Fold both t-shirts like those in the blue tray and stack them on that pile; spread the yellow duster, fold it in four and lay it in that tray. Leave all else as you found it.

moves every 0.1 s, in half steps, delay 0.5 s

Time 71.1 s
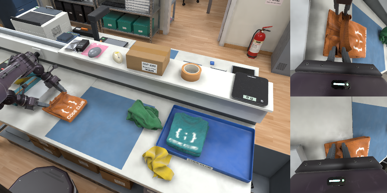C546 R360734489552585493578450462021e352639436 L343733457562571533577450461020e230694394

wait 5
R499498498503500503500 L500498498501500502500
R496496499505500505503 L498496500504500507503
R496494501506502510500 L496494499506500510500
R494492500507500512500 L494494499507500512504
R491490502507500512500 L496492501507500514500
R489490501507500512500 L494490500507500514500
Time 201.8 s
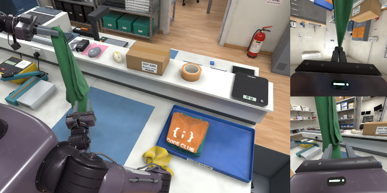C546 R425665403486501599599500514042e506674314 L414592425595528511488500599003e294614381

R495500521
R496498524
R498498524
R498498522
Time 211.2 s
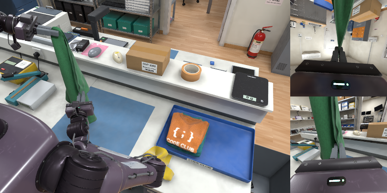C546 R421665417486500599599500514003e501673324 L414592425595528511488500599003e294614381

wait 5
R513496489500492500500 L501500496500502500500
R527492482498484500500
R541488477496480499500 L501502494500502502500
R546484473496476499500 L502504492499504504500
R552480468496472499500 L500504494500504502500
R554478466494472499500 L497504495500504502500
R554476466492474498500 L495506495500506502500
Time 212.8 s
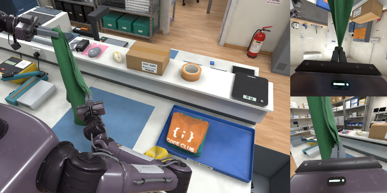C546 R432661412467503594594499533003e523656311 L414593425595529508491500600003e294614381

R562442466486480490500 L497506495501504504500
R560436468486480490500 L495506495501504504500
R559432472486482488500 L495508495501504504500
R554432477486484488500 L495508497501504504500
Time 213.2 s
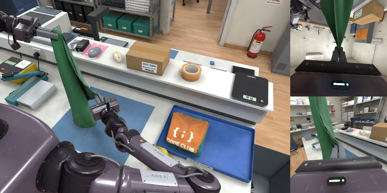C546 R442657406452509587588500548003e533636293 L413595425595531505495500600003e294614381

R546430481486484488500 L495508497499504506500
R537430485488486489500 L495510495499506506500
R532428490488488489500 L495512495500506506500
R527424492489488487500 L494512492502506509500
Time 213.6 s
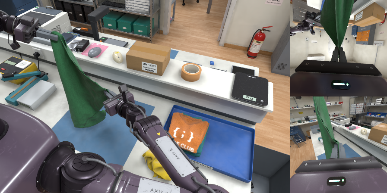C546 R457644398439522576578500562003e533621277 L413597424594534502498500600003e295614382

R524420494489488487500e514484557 L492512492500508508500
R522422493488490489500 L492512492500508508500e504490507
R518428494490490489500 L492512492502506509500e503488505
R512442495492492490500 L492508492502504507500e508496508
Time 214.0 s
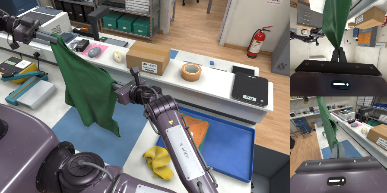C546 R468630394434535567571500570003e532617273 L412599423592538498502501600003e296614383

R507456496496496493500 L494510492500504506500e507502512
R502474499497498495500 Le506498508
hold
hold
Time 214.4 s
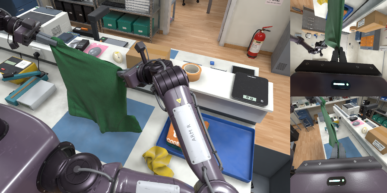C546 R474613393433547558566500576003e534614283 L411602422590544493507501600003e297613385

R501500496
hold
hold
hold
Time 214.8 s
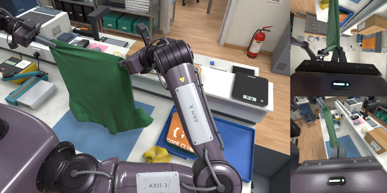C546 R476604392434553553563500578003e535609292 L410604422588547491510500600003e297612385

hold
hold
hold
hold
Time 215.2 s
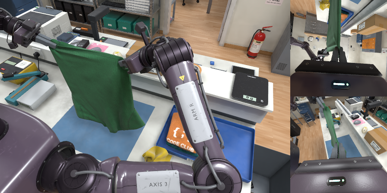C546 R476604392434553553562500578003e535609292 L410604422588547491510500600003e297612385

hold
hold
hold
hold
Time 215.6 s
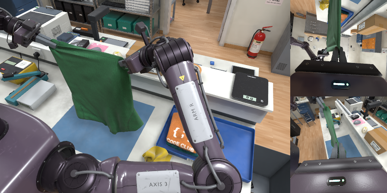C546 R476604393434553553562500578003e535609292 L410604422588547491510500600003e297612385

hold
hold
hold
hold
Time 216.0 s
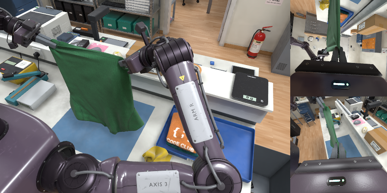C546 R476604392434553553562500578003e535609292 L410604422588547491510500600003e297612385

hold
hold
hold
hold
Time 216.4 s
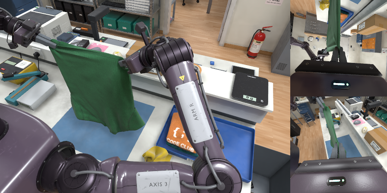C546 R476604393434553553562500578003e535609292 L410604422588547491510500600003e297612385

hold
hold
hold
hold
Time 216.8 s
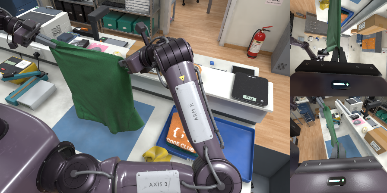C546 R476604392434553553562500578003e535609292 L410604422588547491510500600003e297612385

hold
hold
hold
hold
hold
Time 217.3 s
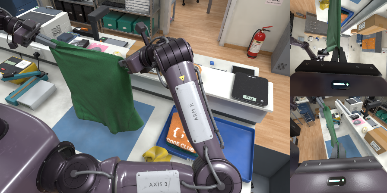C546 R476604392434553553562500578003e535609292 L410604422588547491510500600003e297612385

hold
R502496499502498500500 L498496500500502500500
R506492500 L497492503500504500500
R510490501500498500500 L494492507500506500500
R510490501500496500500 L494490509500506500500
R510490502 L494490507500504498500
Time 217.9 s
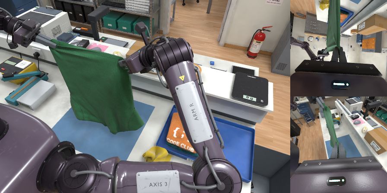C546 R476604392434553553562500578003e535609292 L410604422588547491510500600003e297612385

R506492500502498500500 L495492505500504500500
R503494497502498500500
hold
hold
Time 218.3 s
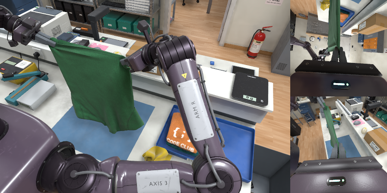C546 R478603393433553552561500579003e535608293 L409602423587547488513500599003e299611387

hold
hold
hold
hold
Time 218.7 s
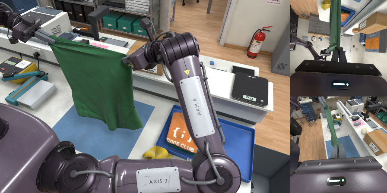C546 R479601394432552551560499580003e534608294 L408601425587547486515500599003e300611389

R466498417 L463498420
R442502363 L439502367
R484518457 L480518456502500499500
R549536606e508488597 L545536605
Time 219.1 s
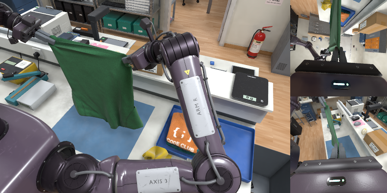C546 R479601394432552551560499580003e534608294 L408601424587547486515500599003e300611389

R550536618 L553536617
R490498481 L491498479
R457470396 L452468397
R492492473 L488492474e508496508
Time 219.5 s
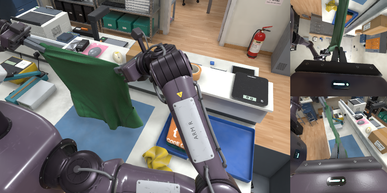C546 R472602378432552552560499580003e534611281 L402602410587547487515500599003e291613376

R535514571 L533516573e565486583
R537502580 L535502579
R516478535 L514476533
R498472491 L494470492
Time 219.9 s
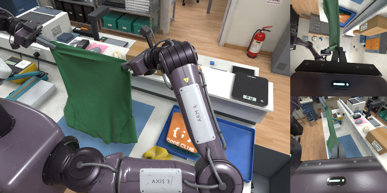C546 R478607393431553550559501580003e534610288 L408606423587546485515502599003e295613383

R489480472
hold
L493494488502500500500
R503502503
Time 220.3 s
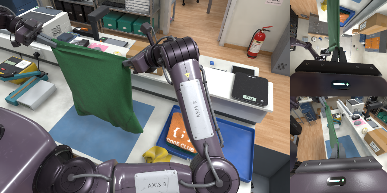C546 R480604395432552551559500580003e534609295 L409604426587546486515500599003e300612389

hold
L502502507
hold
hold
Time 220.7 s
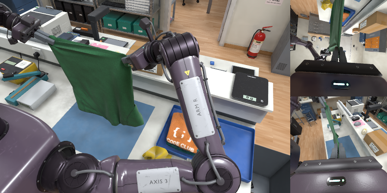C546 R479601393432552551560499580003e535608295 L408601424588546487515500599003e299611388

hold
hold
hold
hold
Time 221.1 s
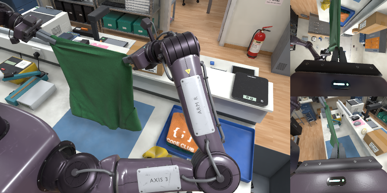C546 R479602395432553551560500580003e535608295 L409602426587547486515500599003e300611389

hold
hold
hold
hold
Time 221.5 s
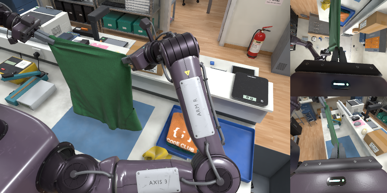C546 R479601393432552551560499580003e535608295 L408601424587547487515500599003e300611388

hold
hold
hold
hold
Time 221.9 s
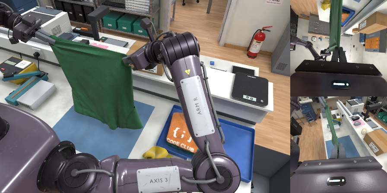C546 R479602394432552551560499580003e535608295 L409601425587547486515500599003e300611389

hold
hold
hold
hold
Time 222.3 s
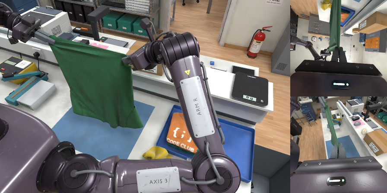C546 R479602394432552551560499580003e535608295 L408601424587547487515500599003e300611389

hold
hold
hold
hold
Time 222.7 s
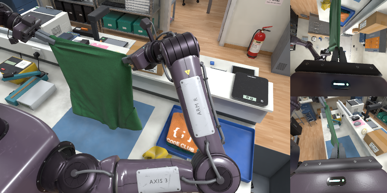C546 R479602394432552551560499580003e535608295 L408601425587547486515500599003e300611389

hold
hold
hold
hold
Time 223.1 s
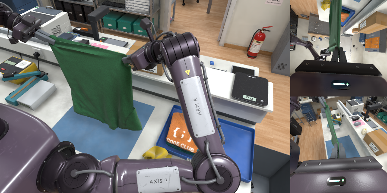C546 R479602394432552551560499580003e535608295 L408601425587547487515500599003e300611389

hold
hold
hold
hold
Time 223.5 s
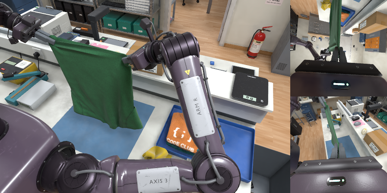C546 R479602394432552551560499580003e535608295 L408601425587547487515500599003e300611389

hold
hold
hold
hold
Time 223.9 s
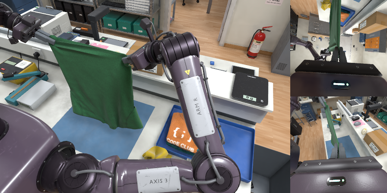C546 R479602394432552551560499580003e535608295 L408601425587547487515500599003e300611389

hold
hold
hold
hold
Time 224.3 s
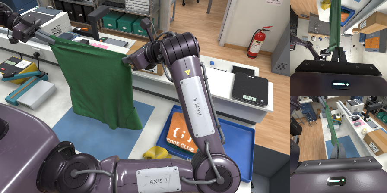C546 R479602394432552551560499580003e535608295 L408601425587547487515500599003e300611389

B498502500
B491509500
B482519499
B474528499
B467536500
B461542500
